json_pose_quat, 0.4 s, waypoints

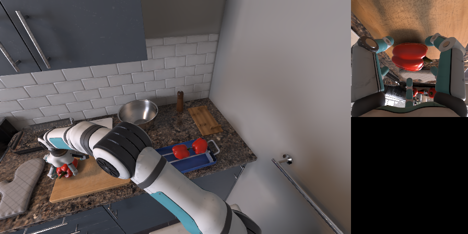R 568 563 1005, 24 27 -93, -37 92 17, 113, tips 0 -65 146, 61 -20 146, 38 52 146, -38 52 147, -61 -20 147. Base. Head -16 41. Camera 23 167 1677, 72 -21 -66, -28 -96 0
{"arm": {"position": [0.568, 0.563, 1.005], "rotation": [0.143, -0.173, 0.968, 0.112], "gripper": 0.113, "thumb": [0.000, -0.065, 0.146], "index": [0.061, -0.020, 0.146], "middle": [0.038, 0.052, 0.146], "ring": [-0.038, 0.052, 0.147], "little": [-0.061, -0.020, 0.147]}, "base": [0.000, 0.000, 0.000], "head": [-0.279, 0.722]}

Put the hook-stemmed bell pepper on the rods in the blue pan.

{"arm": {"position": [0.578, 0.571, 0.976], "rotation": [0.145, -0.172, 0.968, 0.113], "ring": [-0.039, 0.053, 0.146], "little": [-0.062, -0.020, 0.146]}}
